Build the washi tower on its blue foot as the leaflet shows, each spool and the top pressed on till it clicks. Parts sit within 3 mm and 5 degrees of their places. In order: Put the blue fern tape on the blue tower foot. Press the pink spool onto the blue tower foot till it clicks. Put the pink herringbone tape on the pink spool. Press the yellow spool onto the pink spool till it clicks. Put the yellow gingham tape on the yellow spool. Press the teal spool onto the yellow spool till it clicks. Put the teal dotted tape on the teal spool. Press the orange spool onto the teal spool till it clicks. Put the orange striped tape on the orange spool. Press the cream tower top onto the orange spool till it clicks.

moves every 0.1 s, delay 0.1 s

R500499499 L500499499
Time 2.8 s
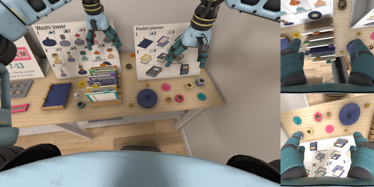C559 R542575332500600500400500505112t519434631i519566631m481566631r481434631e600525282 L458577361500600500600500495112t519566631i519434631m481434631r481566631e411534301 E503559

B501504503
B502514511
L498500499 B504528522
B506541533
B507551541
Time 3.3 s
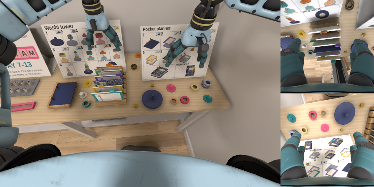C559 R541575333499600500400499505112t519434631i519566631m481566631r481434631e597524283 L457577362500600500600500495112t519566631i519434631m481434631r481566631e409534301 E503559

B508558546
B508562548
B508561548
B508557546
B507549540
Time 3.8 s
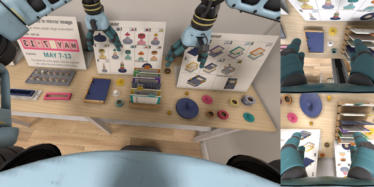C559 R542574332500600500400500505112t519434631i519566631m481566631r481434631e601525282 L458577361501600500600499495112t519566631i519434631m481434631r481566631e412534301 E503559

B505539531
B504526520
B502512509
hold
hold
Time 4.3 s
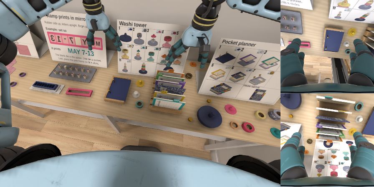C559 R543574332500600500400500505112t519434631i519566631m481566631r481434631e602525282 L459577361501600500600499495112t519566631i519434631m481434631r481566631e413534301 E503559

hold
hold
hold
hold
hold
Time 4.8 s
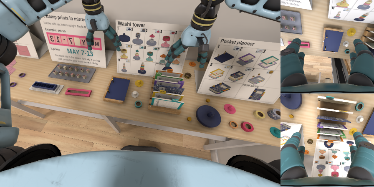C559 R542574332500600500400500505112t519434631i519566631m481566631r481434631e600525282 L458577361501600500600499495112t519566631i519434631m481434631r481566631e412534301 E503559

hold
E493500
E471500
E439500
E406500
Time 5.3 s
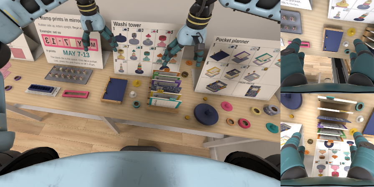C559 R533574336500600500400500496112t519434631i519566631m481566631r481434631e595525292 L446577357500600500600500505112t519566631i519434631m481434631r481566631e405534292 E497559

E383500
E377500
E389500
E418500
hold
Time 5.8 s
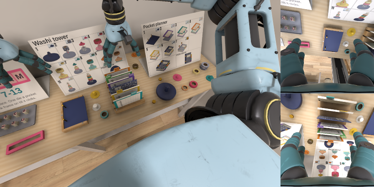C559 R471574338500600500419500442112t519434631i519566631m481566631r481434631e547525335 L387577308500600500581500559112t519566631i519434631m481434631r481566631e388534232 E464559

hold
hold
hold
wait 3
R501500500
R503502506498499502500
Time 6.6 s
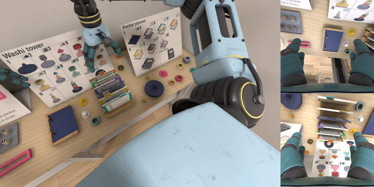C559 R463575336500600500423500436112t519434631i519566631m481566631r481434631e539525338 L382577299500600500577500564112t519566631i519434631m481434631r481566631e389534224 E460559

R509505518496497504500e513517506
R519511535493496508500e528531509
R535520556492495510500e543545509
R557530574492496512500e557553504
R585540587495497511500e571556494
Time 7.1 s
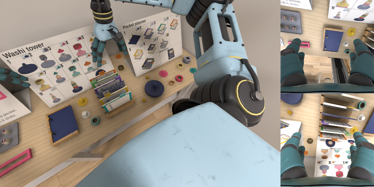C559 R471580350490599491428487432112t519434631i519566631m481566631r481434631e551536341 L382577299500600500577499564112t519566631i519434631m481434631r481566631e389534224 E460559

R615546591499500507500e579549482
R642546586504502501500e581537469 Le501500502
R659539572508502495500e576521461
R662527554509502489500
R648513535509501486500
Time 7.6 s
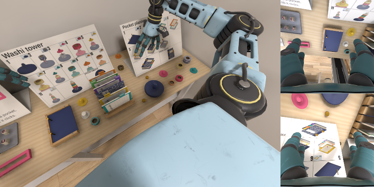C559 R521595382486599493428485432112t519434631i519566631m481566631r481434631e581550330 L381576299500600500577500564112t519566631i519434631m481434631r481566631e388534223 E460559

R619503520507500486500e537493467
R581498509505500489500e523492478
R544497503e511494488
Re504497496
hold
